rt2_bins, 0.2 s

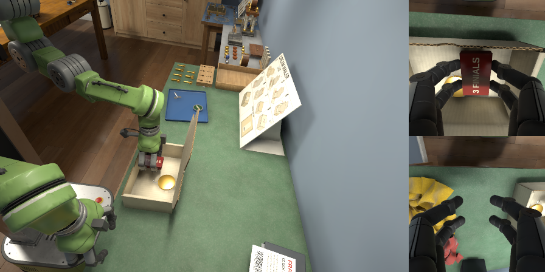R 472 -307 953, 7 15 -99, -2 99 14, 40, tips 19 -28 147, 18 28 147, -18 28 147, -18 -28 147. L 519 -13 879, 0 1 -100, 1 100 1, 40, tips 18 26 146, 18 -30 146, -18 -29 146, -18 27 146. Base. Camera 660 -483 1495, 4 71 -70, 99 7 12

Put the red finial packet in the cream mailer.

0 128 128 128 128 128 128 173 128 128 128 128 128 128 128 128 128 128 128 128 128 128 109 128 128 128 204 128 128 128 128 128 128 128 128 128 128 128 128 128 128 128
